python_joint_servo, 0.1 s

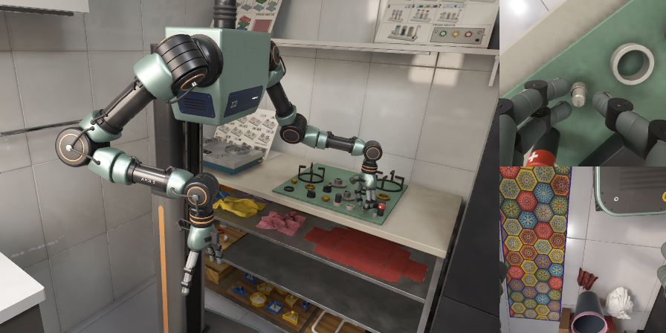R joints -52 19 135 12 -81 -77, 153 -276 868, 0 0 -100, 0 100 0, 126, tips 0 -75 146, 12 74 147, -12 74 147. L joints 12 29 70 28 -85 -57, 461 457 825, 0 0 -100, -67 74 0, 17, tips 0 17 146, 12 -18 147, -12 -17 147. Torso joints 837. Base. Camera 563 -926 1446, -38 86 -34, 90 42 5
right.servo_j([-0.908, 0.330, 2.359, 0.201, -1.422, -1.335])
right.gripper.move(0.126)
right.move_thumb(0.000, -0.075, 0.146)
right.move_index(0.012, 0.074, 0.147)
right.move_middle(-0.012, 0.074, 0.147)
left.servo_j([0.205, 0.503, 1.227, 0.495, -1.475, -0.999])
left.gripper.move(0.017)
left.move_thumb(0.000, 0.017, 0.146)
left.move_index(0.012, -0.018, 0.147)
left.move_middle(-0.012, -0.017, 0.147)
torso.move(0.837)
base.move(0.000, 0.000, 0.000)

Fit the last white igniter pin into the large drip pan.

left.servo_j([0.207, 0.497, 1.213, 0.489, -1.461, -1.004])
left.gripper.move(0.008)
left.move_thumb(0.000, 0.011, 0.146)
left.move_index(0.012, -0.013, 0.147)
left.move_middle(-0.012, -0.011, 0.147)
